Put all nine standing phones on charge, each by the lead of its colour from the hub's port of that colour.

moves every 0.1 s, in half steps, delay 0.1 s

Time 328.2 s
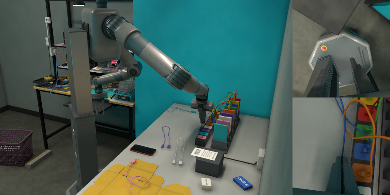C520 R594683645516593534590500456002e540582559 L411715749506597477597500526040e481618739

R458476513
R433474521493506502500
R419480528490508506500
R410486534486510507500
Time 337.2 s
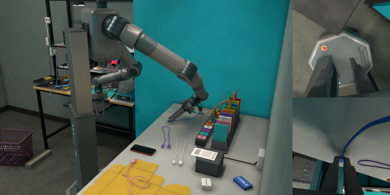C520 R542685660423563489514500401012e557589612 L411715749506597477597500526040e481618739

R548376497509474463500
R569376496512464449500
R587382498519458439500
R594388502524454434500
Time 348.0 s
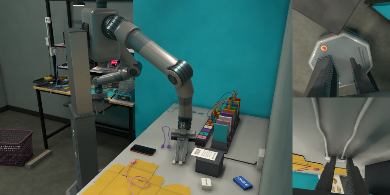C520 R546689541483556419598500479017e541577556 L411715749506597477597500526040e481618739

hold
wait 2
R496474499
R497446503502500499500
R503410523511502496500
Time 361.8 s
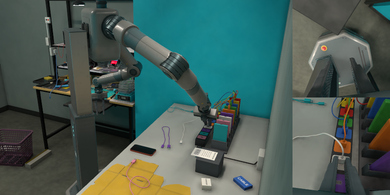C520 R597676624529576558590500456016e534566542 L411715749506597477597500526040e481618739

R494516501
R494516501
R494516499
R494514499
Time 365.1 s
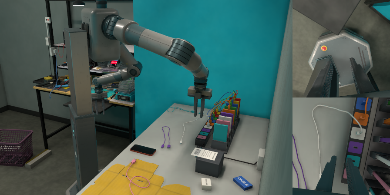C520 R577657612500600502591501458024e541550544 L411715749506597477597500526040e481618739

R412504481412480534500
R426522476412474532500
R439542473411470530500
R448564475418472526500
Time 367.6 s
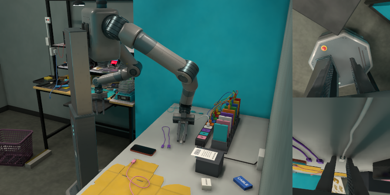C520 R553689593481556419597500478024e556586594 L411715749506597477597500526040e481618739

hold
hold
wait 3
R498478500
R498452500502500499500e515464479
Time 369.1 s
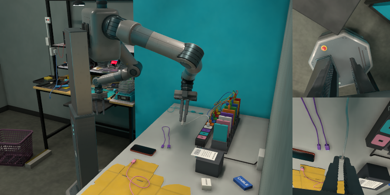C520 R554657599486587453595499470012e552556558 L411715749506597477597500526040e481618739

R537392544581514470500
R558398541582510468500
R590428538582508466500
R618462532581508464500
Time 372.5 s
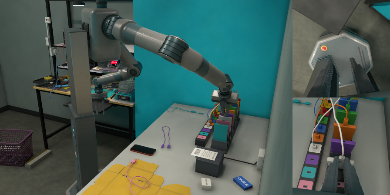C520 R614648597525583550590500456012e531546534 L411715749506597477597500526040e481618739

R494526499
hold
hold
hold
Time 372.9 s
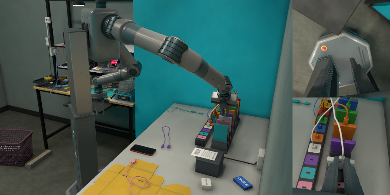C520 R614649597526582551590499456012e532547535 L411715749506597477597500526040e481618739

hold
R494518499
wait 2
R494506499
R494498499
R494496499
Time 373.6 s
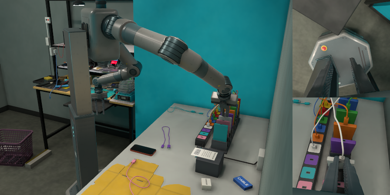C520 R614649597525582551590499456012e531547535 L411715749506597477597500526040e482618739

hold
hold
hold
R496496501
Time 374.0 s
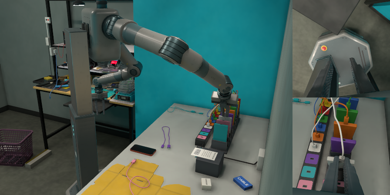C520 R614649597525583550590500456012e531546534 L411715749506597477597500526040e481618739

hold
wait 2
R497494503
hold
hold
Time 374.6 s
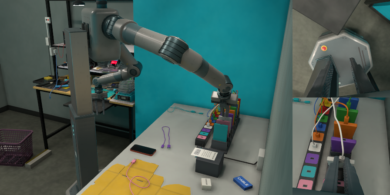C520 R613649597524583550590500456012e531546534 L411715749506597477597500526040e481618739

hold
R496496501500500500513
hold
hold
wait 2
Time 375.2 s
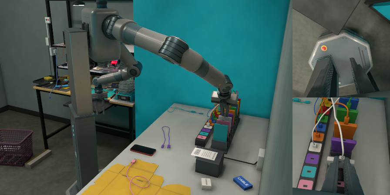C520 R613649597524583550590500456012e531546534 L411715749506597477597500526040e481618739

R498496501
R496494499
R492476490
R485456476
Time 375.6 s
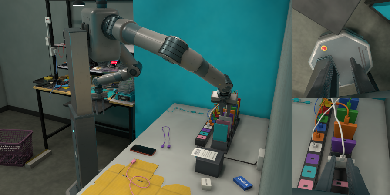C520 R613649597524583550590500456025e531546534 L411715749506597477597500526040e481618739

R473434465493496502500
R463434466486492505500
R457486500472488512500
R449550531458486519500
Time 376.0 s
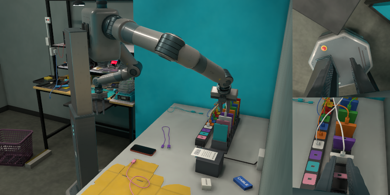C520 R610640592523585548591500458025e526542530 L411715749506597477597500526040e481618739

R423578531444494528500
R393566507435506530500
R362540477429516530500e534504529
R339522459427520532500e534500529
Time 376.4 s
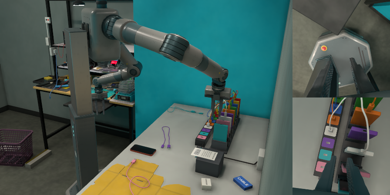C520 R598649596508597523592502462025e532544535 L412715749506597477597500526040e481618739

R329516459422512535500
R326518471419500536500
R336524488417486538500
R347530503417472536500
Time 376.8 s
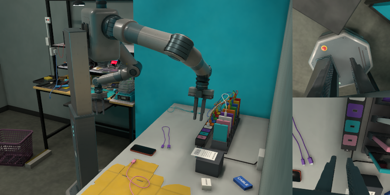C520 R570654590490597479589500454025e539545541 L411715749506597478597500526040e481618739

R359538515418462532500
R365548523422456526500e587622696
R390568523434462519500
R420590518452470513500
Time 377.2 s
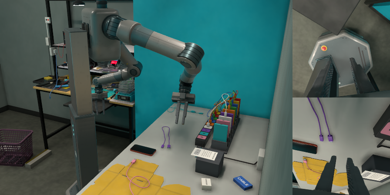C520 R546661591482574435596499472025e556561567 L412715749506597477597500526040e481618739

R452596511471482508500
R474586504487492503500
R489558502
hold
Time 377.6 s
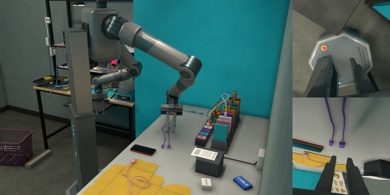C520 R536676593488556418599500486025e557580588 L411715749506597477597500526040e481618739

hold
hold
hold
R498498501500500500500
hold
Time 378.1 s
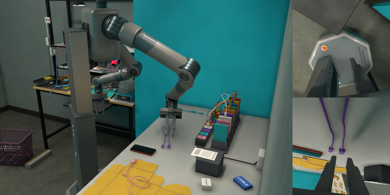C520 R536680593488556418599500486025e557582590 L411715749506597477597500526040e481618739

R498500493
R495508476500498500500
R492516455500496500500
R489526436500494500500
R489534434
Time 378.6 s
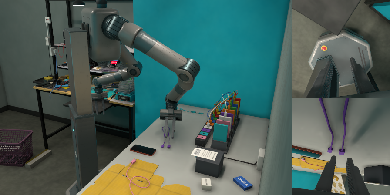C520 R535681589489556418599500487025e556582588 L411715749506597477597500526040e481618739

R491540451500496500500e489514487
R494538474
hold
R498510500
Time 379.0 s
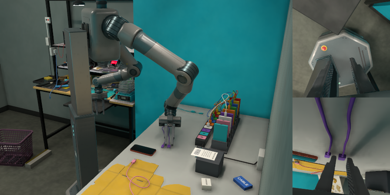C520 R534688581491556417599500489025e554584585 L411715749506597478597500526040e481618739

hold
hold
R498500501502500499475
hold
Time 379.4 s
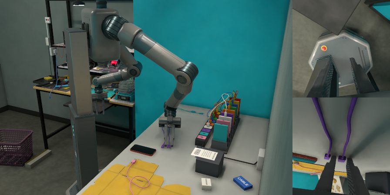C520 R534689581491555417599500489025e553585585 L411715749506597477597500526040e481618739

hold
R500500502500500500500
hold
hold
hold
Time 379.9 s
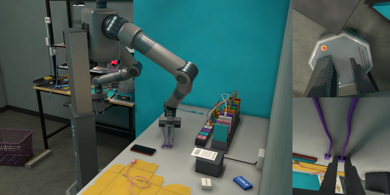C520 R534689581491555417599500489016e553585585 L411715749506597477597500526040e481618739

R499478504
R502452509
R511418523504504499500
R519398540506510499500
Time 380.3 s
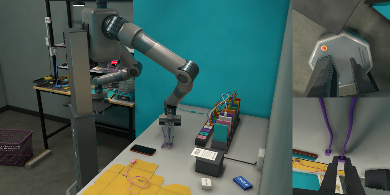C520 R535684582491556418599500489016e554583584 L411715749506597477597500526040e481618739

R535392568515520497500e529422482
R549402588524526495500
R561426597542530489500
R566454594561528486500
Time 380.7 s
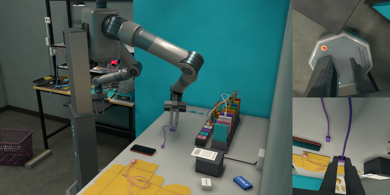C520 R541668593484565426598500478016e558571579 L411715749506597477597500526040e481618739

R567480582575522479500
R564498569581518472500
R562510558584514469500
R560516551584512467500
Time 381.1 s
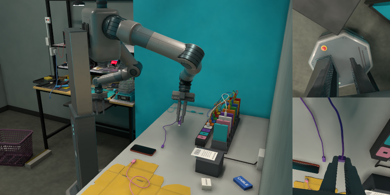C520 R553665607485591461594500465016e555559564 L411715749506597477597500526040e481618739

R561516545585508465500
R564514544585508465500
R569514537583508462500
R577512531579508463500
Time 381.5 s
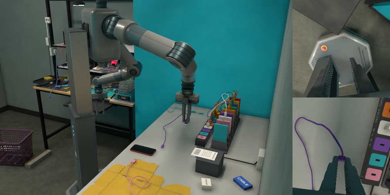C520 R563668615503600508592501460016e540554544 L411715749506597477597500526040e481618739

R585512516568506467500
R592512501556504472500e486498488
R591514489540504479500e514492510
R586514477e526496521
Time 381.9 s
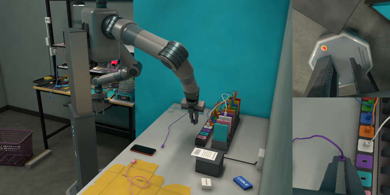C520 R577670618520587544590501457016e532552536 L411715749506597477597500526040e481618739

R574510475e519504517
R557508477
R538506480
R521502489
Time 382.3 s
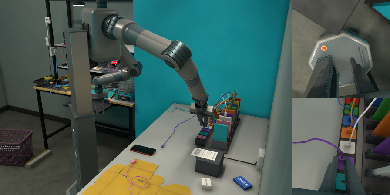C520 R590672614524584549590500456016e535552539 L411715749506597477597500526040e481618739

R509500496500500498500
hold
hold
hold
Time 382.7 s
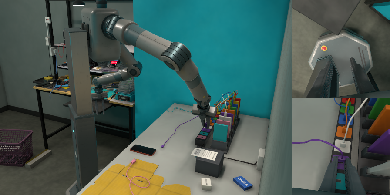C520 R592673613524583550590500456016e535554539 L411715749506597477597500526040e481618739

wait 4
R496500501
R496506501
R496510501
R496514501
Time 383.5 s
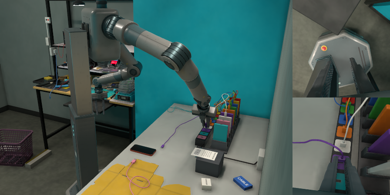C520 R592673613524583550590500456016e535554539 L411715749506597477597500526040e481618739

R498514501
R498516501
R498520500
R496524501
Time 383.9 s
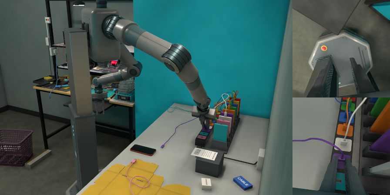C520 R592676613524583550590500456016e535556540 L411715749506597477597500526040e481618739

R496522501
R494518499
R494514499
R494516499
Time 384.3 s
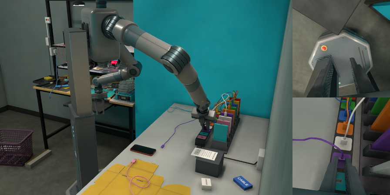C520 R592678613525583550590499456016e535558540 L411715749506597477597500526040e481618739

hold
hold
hold
R494504499
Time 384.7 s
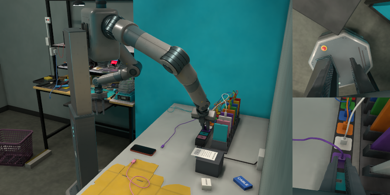C520 R592678613525582551590499456016e534559540 L411715749506597477597500526040e481618739

R494494499
R494492499
hold
hold
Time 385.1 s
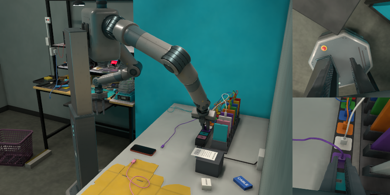C520 R592678613525583550590500456016e535558540 L412715749506597477597500526040e481618739

R494492501
hold
hold
hold
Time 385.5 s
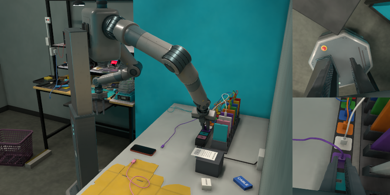C520 R592678613525583550590499456016e535557540 L411715749506597477597500526040e481618739

R496496501
hold
hold
hold
R498496501
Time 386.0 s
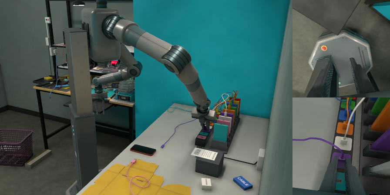C520 R592678613525583550590500456016e535558540 L411715749506597477597500526040e481618739

hold
hold
hold
R498496501500500500510
R498496501500500500508
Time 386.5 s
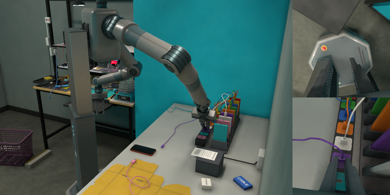C520 R592678613524583550590500456016e535558540 L411715749506597477597500526040e481618739

hold
hold
R494494499
R488474489
R481450475
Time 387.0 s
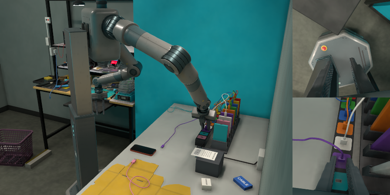C520 R592678613524583550590500456024e535558540 L411715749506597477597500526040e481618739

R471420456498500501500
R460404443493498504500
R446406434479490509500
R430420430465484516500
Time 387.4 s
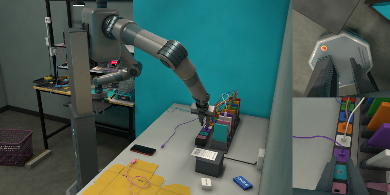C520 R588667606524584549590500456024e529549533 L411715749506597477597500526040e481618739

R413452426447480522500
R397484422432480527500
R383514421421482528500
R375532419415484527500
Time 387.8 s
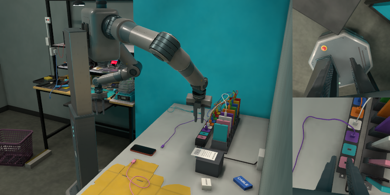C520 R575658594510596527594500466024e522541527 L411715749506597477597500526040e481618739

R375536431413488527500e573540557
R376532452413492527500
R383518482413498527500
R390506513411504526500
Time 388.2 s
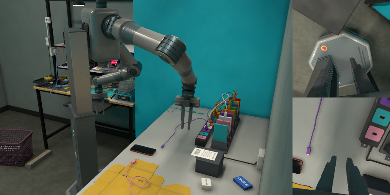C520 R554664582494598479596500472024e531547534 L411715749506597477597500526040e481618739

R400502542413508527500
R405502564415512527500
R421526565431512523500
R442560554449510517500
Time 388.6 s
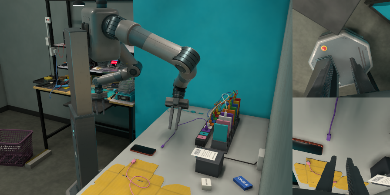C520 R537665586479575437595500468024e550564560 L411715749506597477597500526040e481618739

R463578532471506511500
R480574514
R491552504
hold
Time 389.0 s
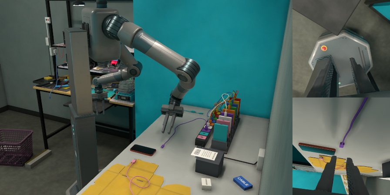C520 R530676593470556423593500464024e554582582 L411715749506597477597500526040e481618739

hold
hold
hold
hold
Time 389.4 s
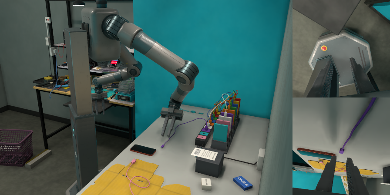C520 R530680593470556423593500464024e553584583 L411715749506597477597500526040e481618739

hold
hold
R498500500
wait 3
R490506481500502500500
R482514463500504500500
R475524443500506500500
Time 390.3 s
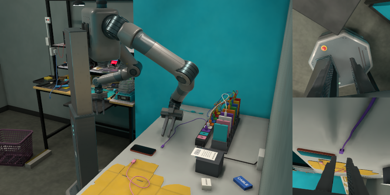C520 R530680592470556423593500464024e553584583 L411715749506597477597500526040e481618739

R472532438500506498500
R479538452500506498500
R486538474
R494526492
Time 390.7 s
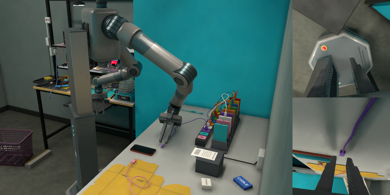C520 R526685583467556424592500460024e550585577 L411715749506597477597500526040e481618739

hold
hold
hold
hold
